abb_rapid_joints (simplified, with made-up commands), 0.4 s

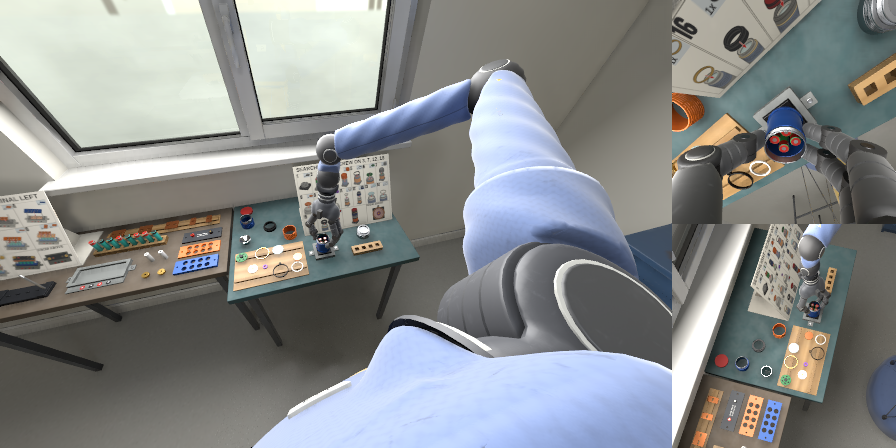R joints 102 58 -123 114 -61 9 -64, 623 -335 77, -11 20 -97, -89 -46 0, 43, tips 0 -33 177, 15 33 178, -15 32 178. Torso joints 667. Head -35 46. Camera 122 -53 763, 57 -39 -72, -57 -82 0
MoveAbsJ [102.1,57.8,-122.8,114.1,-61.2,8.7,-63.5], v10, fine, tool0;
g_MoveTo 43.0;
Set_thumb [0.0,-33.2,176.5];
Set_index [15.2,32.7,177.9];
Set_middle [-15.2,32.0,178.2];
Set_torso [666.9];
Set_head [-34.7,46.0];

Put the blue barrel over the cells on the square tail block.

MoveAbsJ [103.6,55.0,-125.0,113.8,-62.4,8.7,-74.8], v30, fine, tool0;
g_MoveTo 46.9;
Set_thumb [0.0,-36.0,176.5];
Set_index [15.2,34.7,177.9];
Set_middle [-15.2,34.0,178.1];
Set_torso [668.1];
Set_head [-34.6,46.0];
